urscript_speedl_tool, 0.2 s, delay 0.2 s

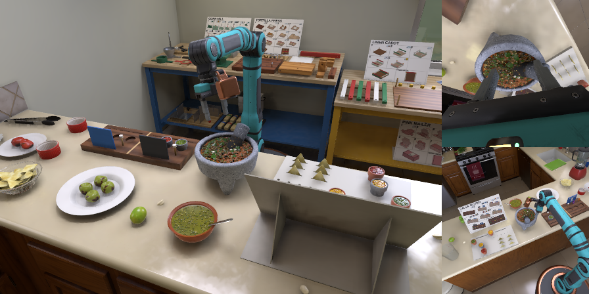R -40 522 1049, 16 96 -25, 83 0 56, 66. Base. Camera 738, -3 54 84, 100 5 0

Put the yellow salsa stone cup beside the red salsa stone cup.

speedl(in_tool([-0.195, 0.131, 0.071, 0.01, 0.01, 0.01]), a=5)
rq_move(102)
set_base([0.000, 0.000, 0.00])
